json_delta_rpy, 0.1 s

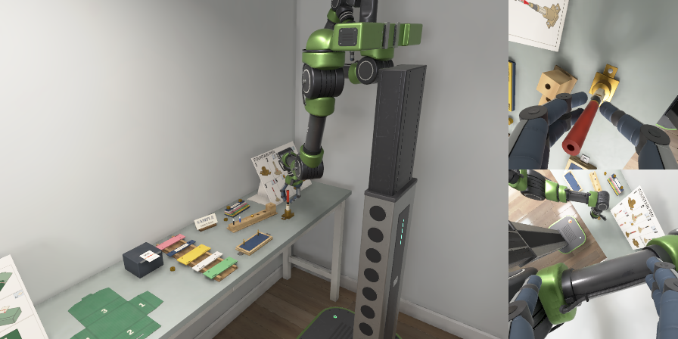R 246 -234 1629, 10 8 -99, 89 -45 5, 126, tips 0 -75 146, 12 74 147, -12 74 147. L 425 -70 921, 24 7 -97, -93 -26 -25, 15, tips 0 17 146, 12 -16 146, -12 -16 147. Base. Camera -557 1335 1723, 61 -71 -35, -76 -65 -3

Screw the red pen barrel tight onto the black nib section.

{"left": {"position": {"x": 0.8, "y": -0.7, "z": 0.0}, "rotation": {"roll": -0.3, "pitch": -0.1, "yaw": 11.4}}}
